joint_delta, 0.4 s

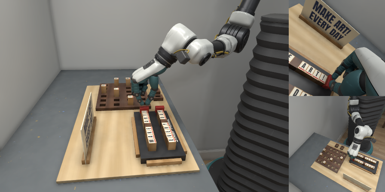R joints 17 8 79 -19 -69 47, 518 -358 83, 0 0 -100, 71 -70 0, 0, tips 15 36 124, 17 54 125, 6 44 74, -10 40 66, -21 39 59. Torso joints 448. Base. Camera 968 -14 387, -71 -54 -45, -62 79 3

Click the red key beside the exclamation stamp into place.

R497501492499510504501t500501501i500503500m500500501r500500501l500499500 B500500500
